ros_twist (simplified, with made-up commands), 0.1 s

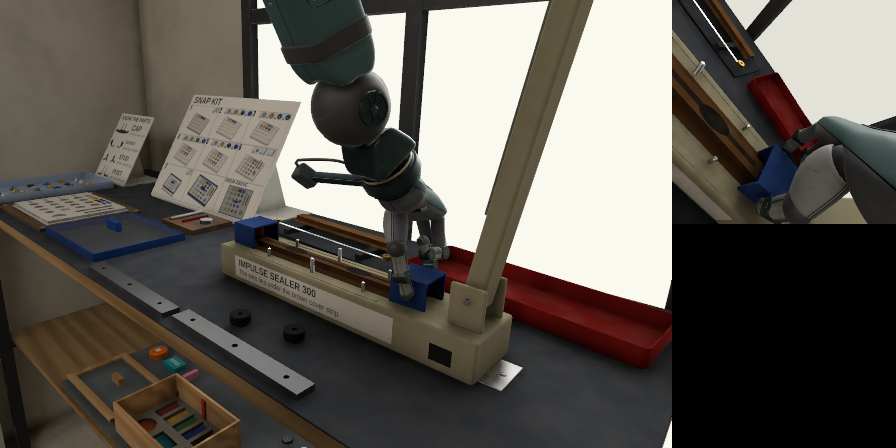R 156 -543 83, -18 -9 -98, 42 -91 1, 29, tips 16 15 125, 24 76 126, 6 43 70. Base. Camera -293 -224 310, 87 -39 -28, -40 -92 3

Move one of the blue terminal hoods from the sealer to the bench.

twist: {linear: {x: 0.000, y: 0.000, z: 0.000}, angular: {x: 0.00, y: 0.00, z: 0.00}}
gripper: {position: 0.014}
thumb: {thumb_x: 0.000, thumb_y: 0.000, thumb_z: 0.000}
index: {index_x: 0.000, index_y: 0.000, index_z: 0.000}
middle: {middle_x: 0.000, middle_y: 0.001, middle_z: -0.018}
cmd_vel: {linear: {x: 0.000, y: 0.000}, angular: {z: 0.00}}
